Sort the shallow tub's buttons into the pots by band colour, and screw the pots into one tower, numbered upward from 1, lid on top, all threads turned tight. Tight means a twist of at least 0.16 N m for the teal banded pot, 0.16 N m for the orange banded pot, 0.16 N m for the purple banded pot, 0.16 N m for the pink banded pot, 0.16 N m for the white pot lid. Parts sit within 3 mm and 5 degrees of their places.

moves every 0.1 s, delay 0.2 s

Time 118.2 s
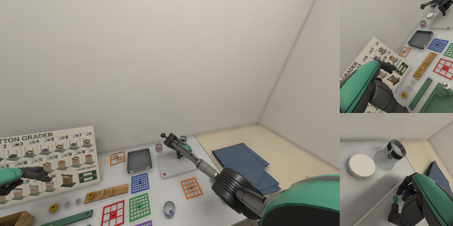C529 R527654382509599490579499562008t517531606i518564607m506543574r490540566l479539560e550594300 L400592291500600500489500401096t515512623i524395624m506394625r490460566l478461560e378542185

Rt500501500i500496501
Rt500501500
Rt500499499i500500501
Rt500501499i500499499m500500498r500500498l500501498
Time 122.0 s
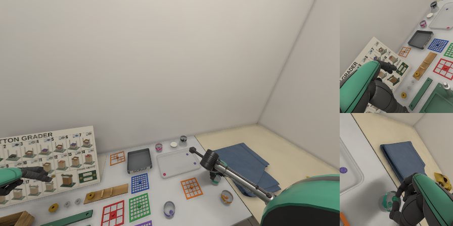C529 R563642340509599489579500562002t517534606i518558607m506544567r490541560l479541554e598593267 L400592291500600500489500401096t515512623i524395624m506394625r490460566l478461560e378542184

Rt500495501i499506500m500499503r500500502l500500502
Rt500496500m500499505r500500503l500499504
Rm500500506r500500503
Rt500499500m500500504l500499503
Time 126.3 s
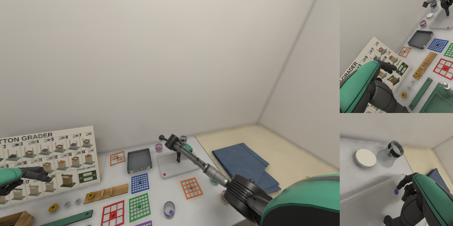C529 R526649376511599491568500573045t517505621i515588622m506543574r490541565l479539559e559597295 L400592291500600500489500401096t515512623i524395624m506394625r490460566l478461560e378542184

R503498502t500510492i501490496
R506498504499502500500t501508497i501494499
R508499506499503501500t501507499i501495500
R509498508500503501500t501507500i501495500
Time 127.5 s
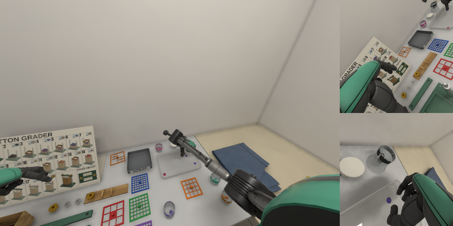C529 R532646380509599490572500569013t517526606i518565608m506543574r490541565l479539559e560595298 L400592291500600500489500401096t515512623i524395624m506394625r490460566l478461560e378542184

Rt500502500i500498499m500500499r500500499l500500499
R500501500t500502501i499502501m500500501r500500501l500500501
R502507500
R504514500
R503517500
R501516500
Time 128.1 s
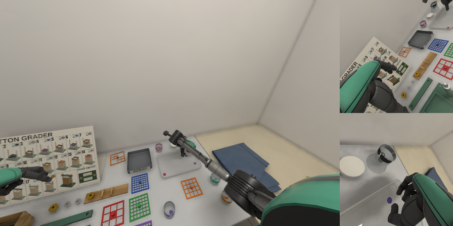C529 R532648380509599490572500569011t517528607i517566608m506543574r491541566l479539560e560595298 L400592291500600500489500401096t515512623i524395624m506394625r490460566l478461560e378542184

R500512500
R500509500
R500505500
R500504500
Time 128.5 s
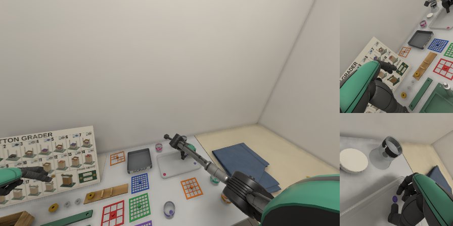C529 R533654380509599490572500569011t517529607i517566608m506543574r491541566l479539560e559596297 L400592291500600500489500401096t515512623i524395624m506394625r490460566l478461560e378542184

R500504500
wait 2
Rt500504500i500496501
Rt500505500
Ri500496501
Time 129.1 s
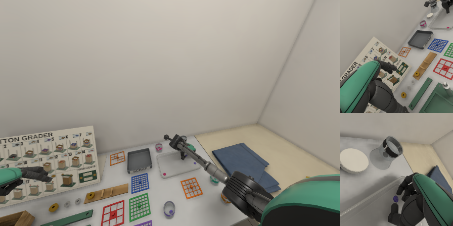C529 R533654381510599491572499569011t517529607i517565607m506543574r491541566l479539560e558596298 L400592291500600500489500401096t515512623i524395624m506394625r490460566l478461560e378542185

Ri500496501
Ri500496501
Rt501499500i500500501
Rt501499499i500499500m500500499r500500499l500500499
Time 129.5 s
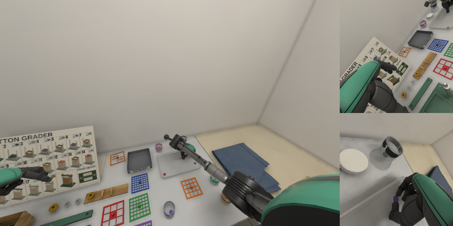C529 R533654381509599491572500569004t517533607i518561607m506543574r491541566l479539560e558596297 L400592291500600500489500401096t515512623i524395624m506394625r490460566l478461560e378542185

Rt501500498i500499499m500500497r500500497l500500497
R500502498t500502499i500497500
R500499498i500498500m500500497r499500497
R500494499m500500497r499500497l501500498
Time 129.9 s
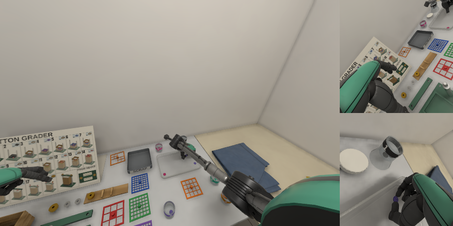C529 R533654381509599491572500569004t518532606i518560607m506543573r491541565l479539559e558596297 L400592291500600500489500401096t515512623i524395624m506394625r490460566l478461560e378542185

R500489500t500502500i500498500m500500497l501501498
R500484500r500501498
R500483500t500502499i500498499m500501498r500501498l500501498
R500486500t500503499i500497499
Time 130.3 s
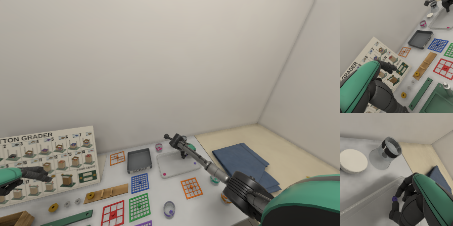C529 R533652380509599490572500569002t518534606i518558607m506543569r490540561l479540556e559596297 L400592291500600500489500401096t515512623i524395624m506394625r490460566l478461560e378542184

R500492500
hold
hold
R499498496500499500500
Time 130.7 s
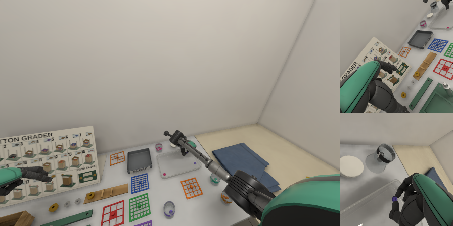C529 R533647380509599490572500569002t517534606i518558608m506544567r490541559l478541554e560595298 L400592291500600500489500401096t515512623i524395624m506394625r490460566l478461560e378542184

R496495490500497500500
R492493478500495500500
R487493466500492499500
R482494452500489499500e521510479
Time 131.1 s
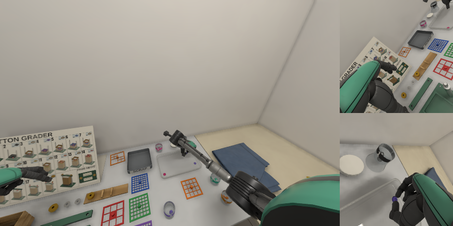C529 R532646378509599490571500570002t517534606i518558608m506544567r490541559l478541554e561596297 L400592291500600500489500401096t515512623i524395624m506394625r490460566l478461560e378542184

R478495442499487500500e522510477
R476496436499486500500e521510475
R475497435499486500500e516509476
R475496436499486500500e513507478
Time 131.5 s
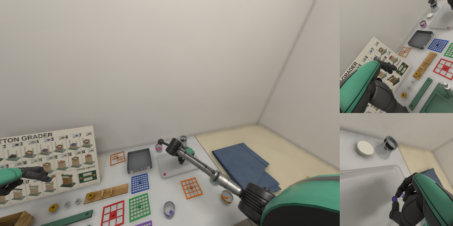C529 R525643361512599492560499580002t517534606i518558608m506544567r490541559l478541554e569600289 L400592291500600500489500401096t515512623i524395624m506394625r490460566l478461560e378542184

R475496436499485501500e510506480
R475497435499485501500
R476498437499486500500
R478499444499487500500
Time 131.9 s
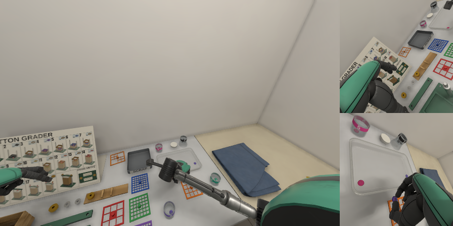C529 R514642335513599495542499591002t517534606i518558608m506544567r490541559l478541554e575603279 L400592291500600500489500401096t515512623i524395624m506394625r490460566l478461560e378542184

R482500453499489500500
R487501467499493500500
R492501480500496500500
R496501491500498500500
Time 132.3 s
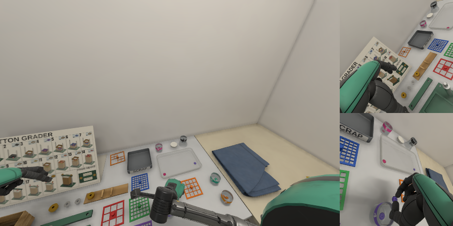C529 R505641312514599497525500597002t517534606i518558608m506544567r490541559l478541554e575605273 L400592291500600500489500401096t515512623i524395624m506394625r490460566l478461560e378542185

hold
hold
hold
Rt500502500
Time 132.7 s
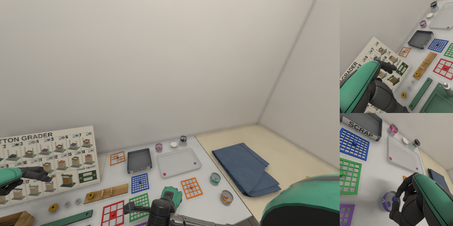C529 R503642307514599497521500598002t517534606i518558608m506544567r490541559l478541554e574606271 L400592291500600500489500401096t515512623i524395624m506394625r490460566l478461560e378542184

Rt500501500i500499500
Rt500499500i500501500
Ri500502500
Rt500497501i500503500
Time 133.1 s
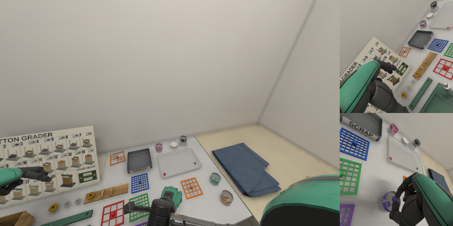C529 R503642307514599497521500598002t517534607i518558608m506544567r490541559l478541554e574606271 L400592291500600500489500401096t515512623i524395624m506394625r490460566l478461560e378542184

Rt500494501i499507500m500500503r500500502l500500502
Rt500495501m500499505r500498503
Rt500497499m500500505r500498503l500500503
Rm500500504r500499503
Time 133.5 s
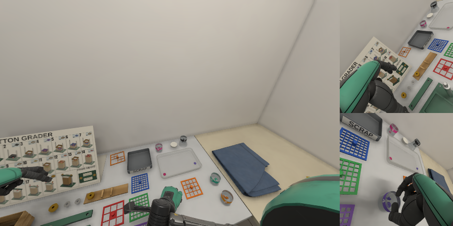C529 R503642307514599497521500598009t517530607i518563608m506544568r490541560l478540555e574606271 L400592291500600500489500401096t515512623i524395624m506394625r490460566l478461560e378542184

Rm500500503l500500502
R500499500r500500502
R501497501500499500500r500500502
R502494504
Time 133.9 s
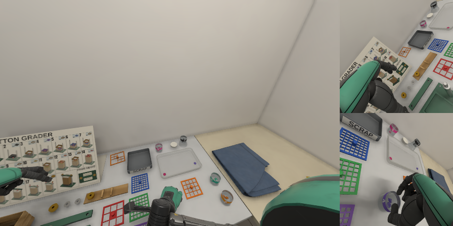C529 R503642307514599497521500598011t517528606i517566608m506544574r490540564l478540558e574606271 L400592291500600500489500401096t515512623i524395624m506394625r490460566l478461560e378542184

R507492512500497500500r500501501l501499501e509493509
R513491521500495500500t500497500i500503499r500501501e517488513
R520493534500492500500t499492500i499508499
R525497543500489500500t498486503i498513501l500499501
